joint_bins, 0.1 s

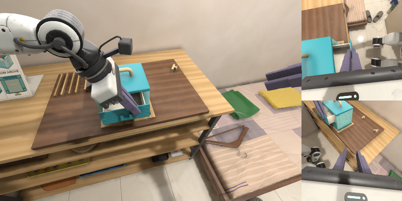R joints 48 100 -33 113 -50 66 -40, 419 -328 266, 40 58 -71, 82 -57 0, 34. L joints 109 41 -101 117 -75 61 -3, 408 44 162, 9 -39 -92, -97 -22 0, 5. Torso joints 299. Base. Camera 149 -1 487, 67 -1 -74, -1 -100 0

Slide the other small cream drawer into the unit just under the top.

128 128 128 128 128 128 128 67 126 128 128 123 129 129 123 0 128 128 128 128
